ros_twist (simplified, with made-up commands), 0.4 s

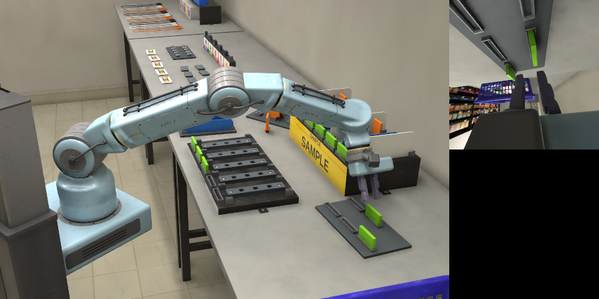R 481 -580 85, -24 -43 -87, 88 -48 -1, 20. Base. Camera -619 -1114 765, 67 61 -42, 67 -74 -1

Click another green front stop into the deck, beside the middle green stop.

twist: {linear: {x: 0.001, y: -0.009, z: 0.000}, angular: {x: 0.00, y: 0.00, z: 0.00}}
gripper: {position: 0.020}
cmd_vel: {linear: {x: 0.000, y: 0.000}, angular: {z: 0.000}}
